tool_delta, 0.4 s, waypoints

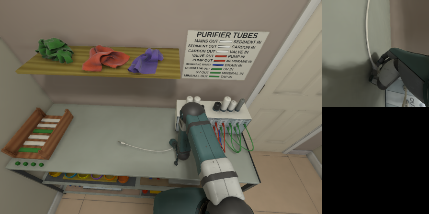R 121 995 513, 38 85 37, -68 -1 73, 0, tips 18 36 105, 19 58 106, 7 44 68. Base. Head 2 48. Camera 1794, 0 74 67, 100 0 0

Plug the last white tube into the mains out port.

R497499496500500500500t503520488i504482488m500500495 B500500500
